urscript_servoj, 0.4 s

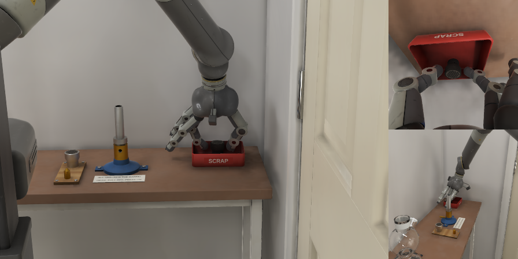R joints 47 51 -4 87 21 34 -156, 547 -500 40, 32 -9 -94, 27 96 0, 45, tips 0 -35 176, 30 116 164, 0 33 178, -30 115 165. Torso joints 746. Camera -972 -257 570, 95 -11 -31, -12 -99 -1
servoj([0.8214, 0.8907, -0.0737, 1.5108, 0.3598, 0.5935, -2.7311])
rq_move(180)
set_thumb([0.000, -0.035, 0.176])
set_index([0.030, 0.116, 0.164])
set_middle([0.000, 0.033, 0.178])
set_ring([-0.030, 0.115, 0.165])
set_torso([0.746])

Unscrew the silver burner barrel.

servoj([0.7999, 0.8206, -0.1038, 1.5231, 0.3211, 0.6634, -2.6886])
rq_move(179)
set_index([0.030, 0.125, 0.157])
set_middle([0.000, 0.034, 0.178])
set_ring([-0.030, 0.124, 0.158])
